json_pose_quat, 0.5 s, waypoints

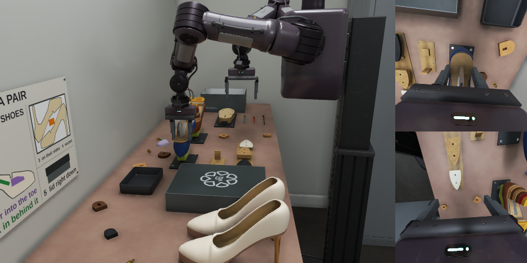R 326 -202 228, 0 0 -100, 98 18 0, 110. L 494 82 117, 0 0 -100, 98 18 0, 51. Base. Camera 31 1198 507, 32 -90 -29, -94 -33 -2
{"right": {"position": [0.326, -0.202, 0.228], "rotation": [0.002, -0.641, -0.767, 0.001], "gripper": 0.110}, "left": {"position": [0.494, 0.082, 0.117], "rotation": [0.000, -0.640, -0.769, 0.001], "gripper": 0.051}, "base": [0.000, 0.000, 0.000]}

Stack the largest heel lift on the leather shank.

{"right": {"gripper": 0.076}, "left": {"position": [0.494, 0.082, 0.118], "gripper": 0.068}}
